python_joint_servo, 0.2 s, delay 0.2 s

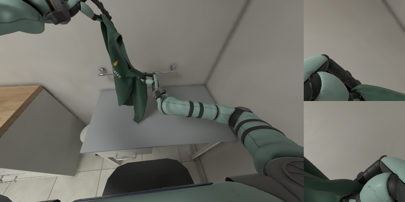R joints 48 40 -63 115 118 59 -18, 494 10 587, 43 90 10, 86 -44 27, 0, tips 12 32 105, 18 39 104, 2 39 106. L joints 104 78 -81 108 75 -13 62, 529 98 800, 41 -65 -64, -64 30 -71, 0, tips 12 -31 105, 18 -41 105, 3 -38 105. Torso joints 364. Base. Head -6 49. Camera 85 -7 882, 64 -7 -77, -10 -99 0
right.servo_j([0.836, 0.694, -1.102, 2.013, 2.061, 1.025, -0.318])
right.gripper.move(0.000)
right.move_thumb(0.012, 0.032, 0.105)
right.move_index(0.018, 0.039, 0.104)
right.move_middle(0.002, 0.039, 0.106)
left.servo_j([1.819, 1.366, -1.414, 1.891, 1.310, -0.223, 1.082])
left.gripper.move(0.000)
left.move_thumb(0.012, -0.031, 0.105)
left.move_index(0.018, -0.041, 0.105)
left.move_middle(0.003, -0.038, 0.105)
torso.move(0.364)
base.move(0.000, 0.000, 0.000)
head.move(-0.100, 0.849)

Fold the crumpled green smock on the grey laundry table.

right.servo_j([0.851, 0.795, -1.081, 1.975, 1.965, 0.829, -0.145])
right.move_thumb(0.016, 0.062, 0.090)
right.move_index(0.014, 0.021, 0.094)
right.move_middle(0.005, 0.028, 0.099)
left.servo_j([1.792, 1.368, -1.407, 1.893, 1.283, -0.209, 1.085])
left.move_thumb(0.016, -0.062, 0.089)
left.move_index(0.015, -0.021, 0.094)
left.move_middle(0.004, -0.029, 0.099)
head.move(-0.098, 0.849)
